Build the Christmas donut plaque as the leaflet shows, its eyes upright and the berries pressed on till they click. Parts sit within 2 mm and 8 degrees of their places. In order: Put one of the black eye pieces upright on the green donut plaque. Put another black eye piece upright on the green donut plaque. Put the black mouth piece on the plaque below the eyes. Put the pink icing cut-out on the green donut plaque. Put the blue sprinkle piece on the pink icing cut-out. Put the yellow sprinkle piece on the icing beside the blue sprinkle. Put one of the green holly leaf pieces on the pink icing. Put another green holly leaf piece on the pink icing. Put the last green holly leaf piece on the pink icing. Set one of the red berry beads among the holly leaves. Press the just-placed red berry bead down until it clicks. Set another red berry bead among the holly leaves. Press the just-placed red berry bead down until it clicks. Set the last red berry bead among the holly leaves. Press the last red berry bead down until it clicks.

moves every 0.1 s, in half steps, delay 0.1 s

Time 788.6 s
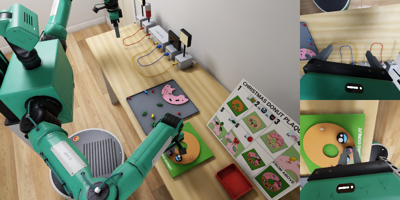C550 R511724354499600495418497442019e459648285 L442669520500600500480500598110e367629572

R498500498
hold
hold
hold
R498502500
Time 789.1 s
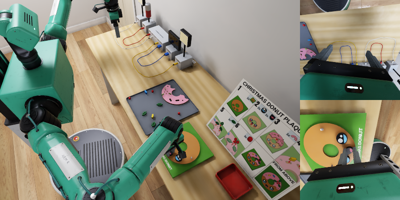C550 R511725353500600500418500442019e456650282 L442669520500600500480500598110e367629572

R498506500
hold
R498500500500500500510
R498500498500500500508
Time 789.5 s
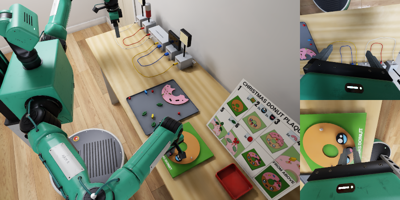C550 R511725354500600500418500442019e456650282 L442669520500600500480500598110e367628572

hold
R498500500
R498498500
R498490500
